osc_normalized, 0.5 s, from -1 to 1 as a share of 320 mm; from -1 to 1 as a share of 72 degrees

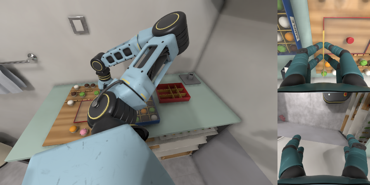R 484 -204 244, 0 0 -100, 0 100 0, 112, tips 19 -66 131, 19 66 131, -19 66 131, -19 -66 131. L 66 529 119, -1 1 -100, -97 24 2, 0, tips 19 6 130, 19 -7 131, -19 -7 131, -19 6 131. Base. Head 70 44. Camera 82 78 558, 25 67 -70, 94 -35 0

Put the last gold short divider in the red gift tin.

[0.000, -0.001, 0.000, 0.000, 0.000, 0.000, -1.00, 0.000, 0.000, 0.000, 0.000, 0.000, 0.000, 0.000, 0.000, 0.000, 0.000, 0.000, 0.000, 0.459, -0.041, -0.008, -0.001, -0.003, -0.005, 1.00, 0.000, 0.000, 0.000, 0.000, 0.000, 0.000, 0.000, 0.000, 0.000, 0.000, 0.000, 0.000, 0.000, 0.000, 0.000, 0.000, 0.000]
